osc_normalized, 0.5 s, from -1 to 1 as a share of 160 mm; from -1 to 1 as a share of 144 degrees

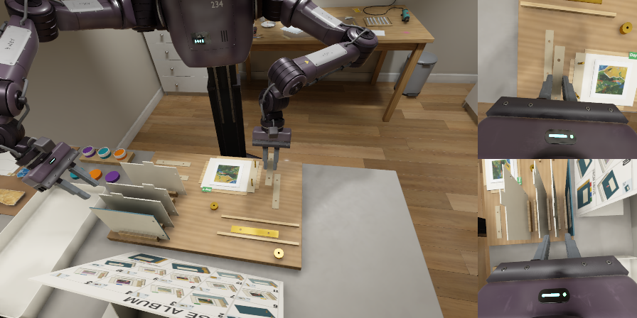R 612 -322 188, 9 47 -88, 98 -20 0, 30. L 487 162 85, 34 -7 -94, -20 -98 0, 19. Base. Camera 984 96 663, -68 -4 -73, 2 100 -8

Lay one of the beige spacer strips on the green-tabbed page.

[0.020, 0.087, -0.167, 0.000, 0.000, 0.000, 0.46, -0.059, -0.291, -0.015, 0.000, 0.000, 0.000, 1.00, 0.000, 0.000, 0.000]
